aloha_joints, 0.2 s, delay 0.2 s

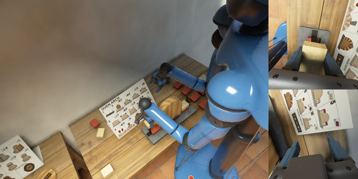R joints 0 -6 126 0 -96 -53, 466 -215 249, 42 0 -91, 72 -60 34, 78. L joints -22 6 107 2 -113 -105, 432 63 198, 0 -3 -100, 79 -61 2, 55. Torso joints 823. Base. Camera 183 582 1194, 34 -58 -74, -93 -33 -16
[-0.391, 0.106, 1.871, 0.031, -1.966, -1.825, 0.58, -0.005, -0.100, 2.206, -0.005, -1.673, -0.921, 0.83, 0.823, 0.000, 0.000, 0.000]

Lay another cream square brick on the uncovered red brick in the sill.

[-0.470, 0.111, 1.861, 0.001, -1.970, -1.732, 0.45, -0.005, -0.102, 2.207, -0.005, -1.672, -0.921, 0.83, 0.823, 0.000, 0.000, 0.000]
